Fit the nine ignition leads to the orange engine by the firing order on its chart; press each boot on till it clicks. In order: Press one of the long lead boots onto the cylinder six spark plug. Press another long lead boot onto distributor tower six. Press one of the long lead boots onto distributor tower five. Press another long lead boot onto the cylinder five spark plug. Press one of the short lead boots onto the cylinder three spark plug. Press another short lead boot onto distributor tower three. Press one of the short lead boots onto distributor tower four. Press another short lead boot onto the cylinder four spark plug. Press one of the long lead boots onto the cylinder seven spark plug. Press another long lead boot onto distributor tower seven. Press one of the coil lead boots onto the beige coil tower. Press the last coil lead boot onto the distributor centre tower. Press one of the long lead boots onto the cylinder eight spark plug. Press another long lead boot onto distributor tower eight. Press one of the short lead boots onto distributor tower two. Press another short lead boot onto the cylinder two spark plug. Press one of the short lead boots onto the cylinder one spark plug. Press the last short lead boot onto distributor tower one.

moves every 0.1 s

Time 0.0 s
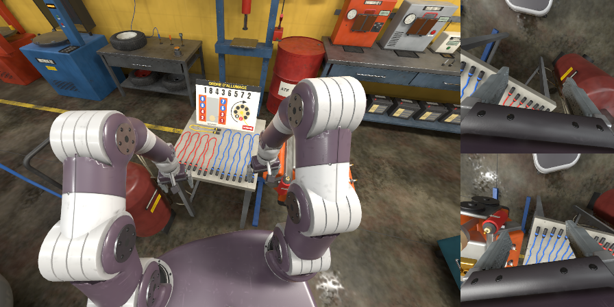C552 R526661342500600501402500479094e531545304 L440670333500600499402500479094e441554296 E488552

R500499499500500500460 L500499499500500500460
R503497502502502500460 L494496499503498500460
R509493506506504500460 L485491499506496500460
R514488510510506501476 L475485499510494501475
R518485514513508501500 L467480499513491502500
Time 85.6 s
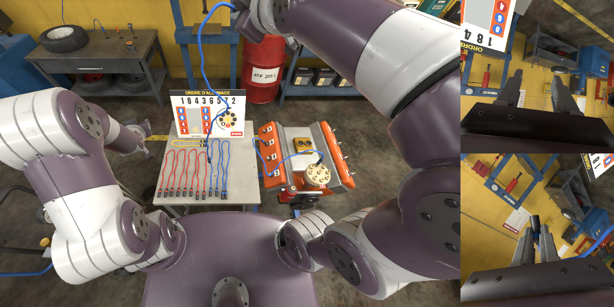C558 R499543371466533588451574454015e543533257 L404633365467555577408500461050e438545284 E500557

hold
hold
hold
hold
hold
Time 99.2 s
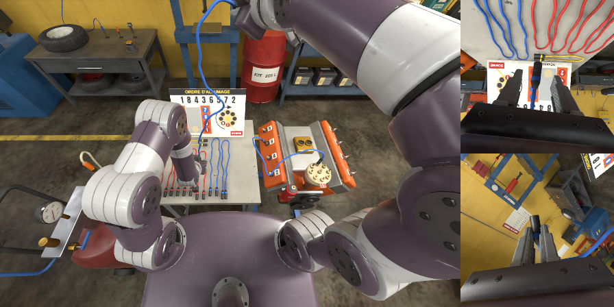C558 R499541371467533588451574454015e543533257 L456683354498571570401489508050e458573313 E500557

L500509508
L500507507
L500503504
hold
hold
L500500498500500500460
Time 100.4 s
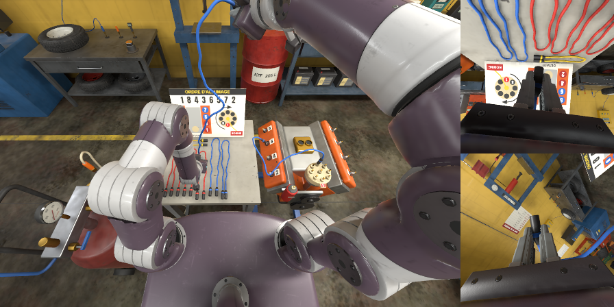C558 R499541371466533588451574454015e543533257 L456686357498571571401489508015e458576315 E500557

R510524497493505505500 L501484500497501498500
R514534496490507507500 L501477501495501498500
R517540495488508508500 L501472502493501498500
R518544495487510509500 L501469502492501498500
R518544495488511509500 L501467502492502497500
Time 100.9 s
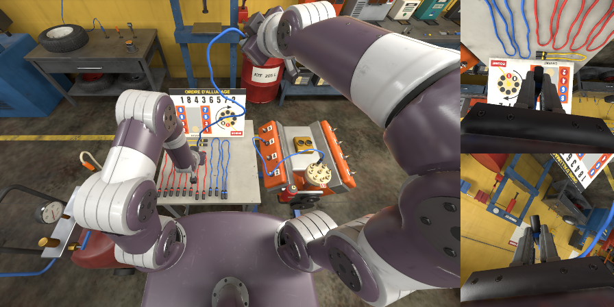C558 R506560370472545585436557449015e543534256 L457674358501577563401493511015e454562308 E500557

R518544495488511508500 L501467503492501497500
R517543495488511508500 L501467503492501498500
R518542496488511509500 L501467503492500499500
R518543495489511509500 L501466503492500499500
R518543495489512508500 L501466503492499499500
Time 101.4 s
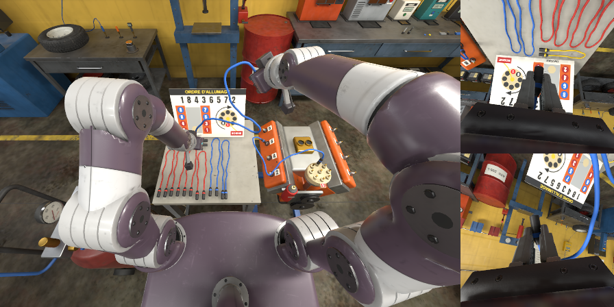C558 R515583369480558579419535454015e543535258 L457657360505586551401498513015e451548295 E500557

R517542495489513508500 L500466503492499500500
R517541495489513508500 L500466503492499500500
R517541495490512508500 L500466503492499500500
R517541495490513507500 L501467503492499500500
R516540496490513507500 L501467503492499501500
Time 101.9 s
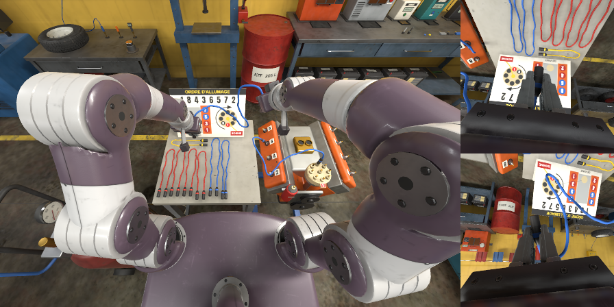C558 R524606367488571570406514469015e541536265 L457639361504592539401500511015e450541287 E500557

R516540496491513507500 L501469503493499501500
R516538495492513507500 L500473502494499500500
R513531495493511505500 L500478501495500500500
R509522496495508504500 L500484501497500500500
R505511497497504502500 L500491500
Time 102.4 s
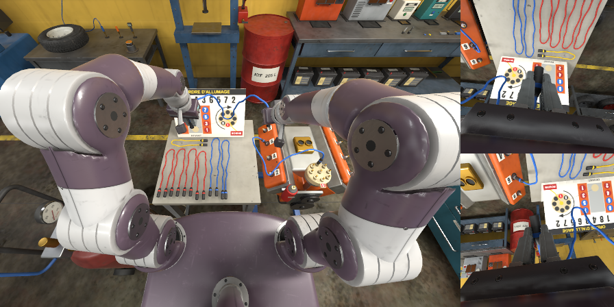C558 R531623365493579561401501487015e540538274 L457627362503596530400500510015e450539285 E500557

hold
hold
hold
hold
hold
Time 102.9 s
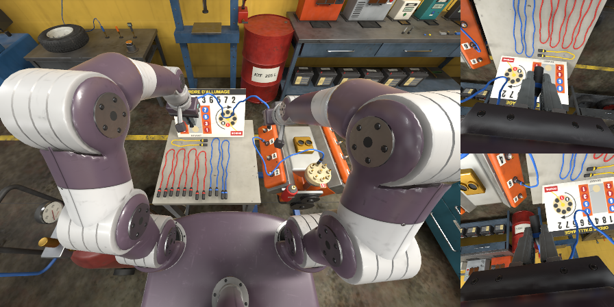C558 R532625365494580560401500490015e540538275 L457626363503596529400500509015e450539285 E500557

R499499499
hold
hold
hold
hold
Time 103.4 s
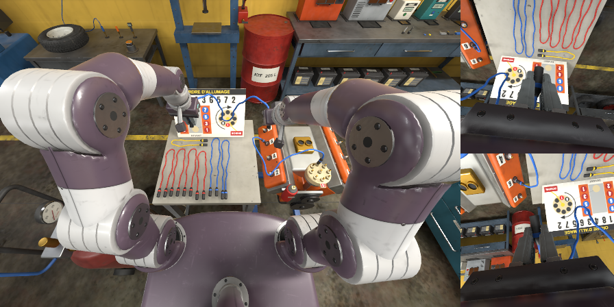C558 R531625365493580560401500490015e540538275 L457626363503596529400500509015e450539285 E500557

hold
hold
hold
B500495500
B500487500
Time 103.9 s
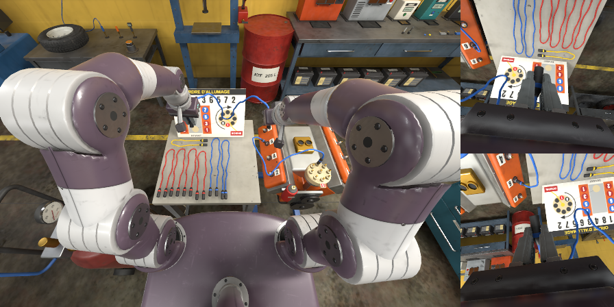C558 R531625365494580560401500490015e541538275 L457626363503596529400500509015e450539285 E500557

B500478500
B500470500
L506498499 B500462500
L504498499500500500500 B500455499
B500448499
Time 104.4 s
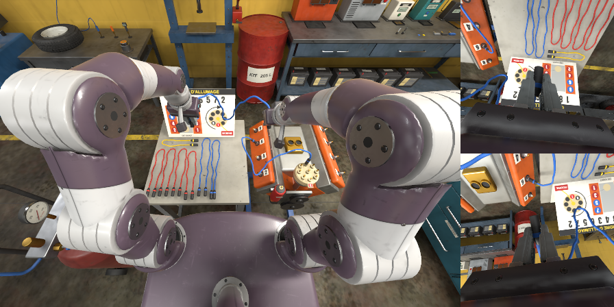C558 R532625365494580560401500490015e544538275 L458626363503596529400500509015e453539285 E500557

B500442500
B500438500
B500434499
B500431499
B500429500
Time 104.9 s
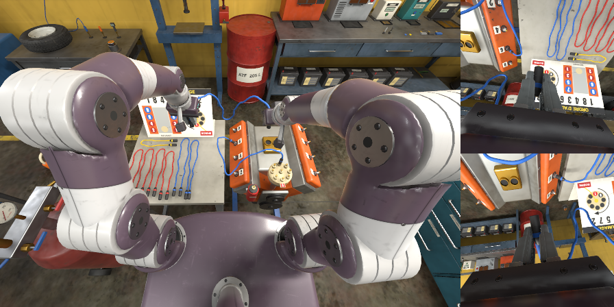C558 R531625365494580560401500490015e541538275 L457626363503596529400500509015e450539285 E500557

B500428500
B500428499
B500430499
B500433500
B501436500
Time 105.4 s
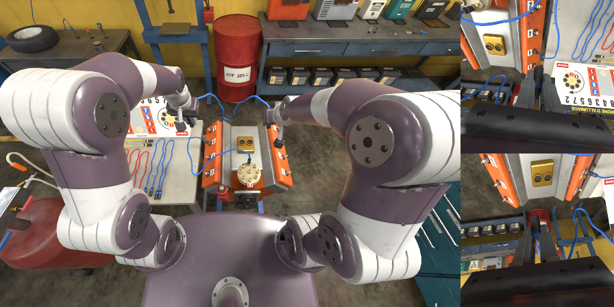C558 R531625365493580560401500490015e540538275 L457626363503596529400500509015e449539285 E500557

B501441499
L498500499 B500447499
B500453500
B500460500
B500468500
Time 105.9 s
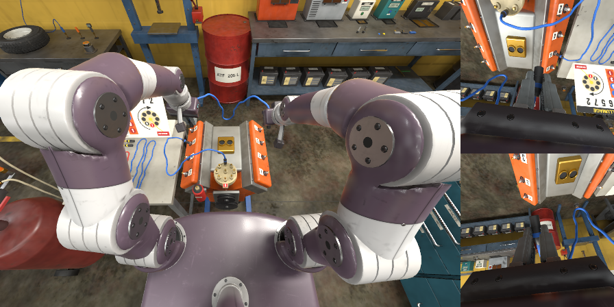C558 R531625365493580560401499489015e539538275 L457626363503596529400500509015e448539285 E500557

B500476500
R496498499 B500484500
B500492499
B501492490
B501482474
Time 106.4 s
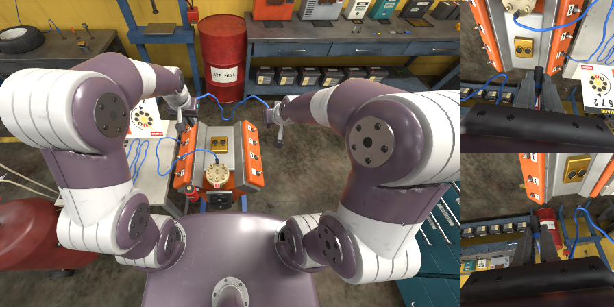C558 R531625365494580560401500489015e541538275 L457626363503596529400500509015e450539285 E500557

B502468457
B502459446
B503458443
B502464451
B502475466
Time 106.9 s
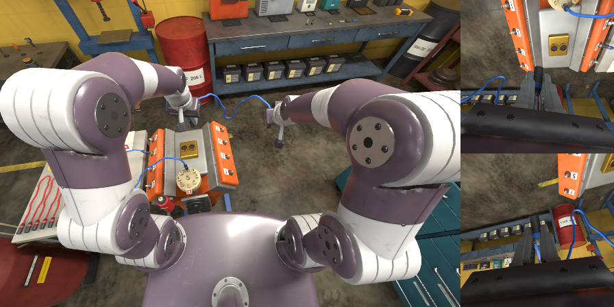C558 R531625365493580560401499490015e540538273 L457626363502596529400499509015e450539285 E500557

hold
hold
hold
hold
hold
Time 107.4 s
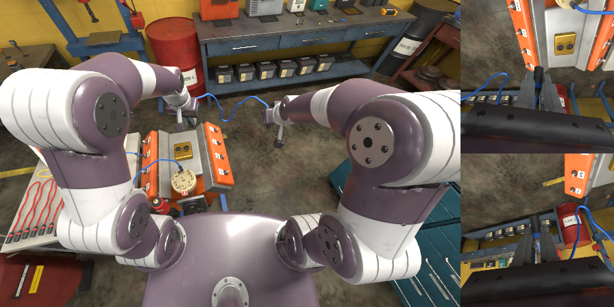C558 R532625365494580560401500489015e542538275 L457626363504596529400501509015e452539285 E500557

hold
hold
hold
hold
hold
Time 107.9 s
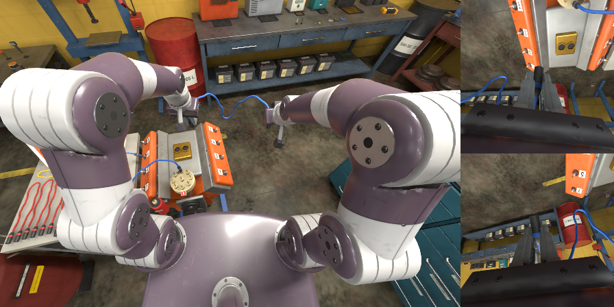C558 R531625365493580560401500490015e540538275 L457626363503596529400500509015e449539285 E500557

hold
hold
R502500499 L502500500
R503503502501499499500 L507508505501504502500
R506506506502498497500 L513517513501508505500
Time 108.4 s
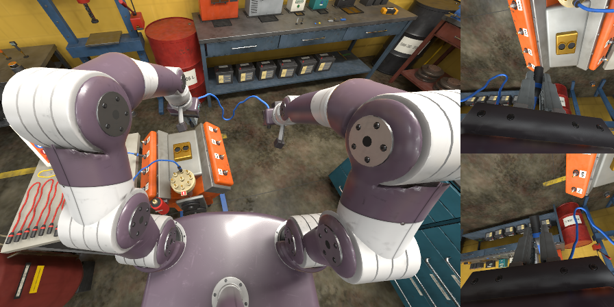C558 R532626366494579560401500489015e540538276 L458628364502596529401499512015e450539287 E500557

R510511511503497495500 L519525521502512507500
R513514514503496494500 L524531525503514508500
R515516516503495493500 L526534527503514508500
R516517516504495492500 L526534527503514508500
R517517516504494492500 L526533526503514509500
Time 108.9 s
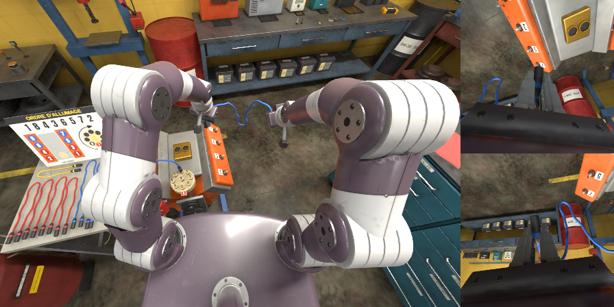C558 R537632372497577563402511483015e541542286 L469642376496595531406486532015e459549303 E500557

R516517515504494492500 L526534526503514509500
R516517515504495492500 L525535525503513509500
R516516515504495492500 L524537524503513509500
R514514513503495492500 L521539522503512509500
R511512511503496493500 L518542520503512509500
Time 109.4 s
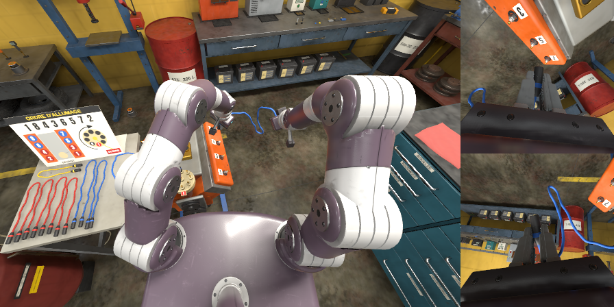C558 R546643382502573568408528473015e543548297 L482664391487592536422468554015e470568318 E500557

R508509508502497495500 L515544517503511509500
R506506505501498497500 L513545515502510509500
R503502502501499498500 L511545514502509508500
L508546514502507506500
L502546515
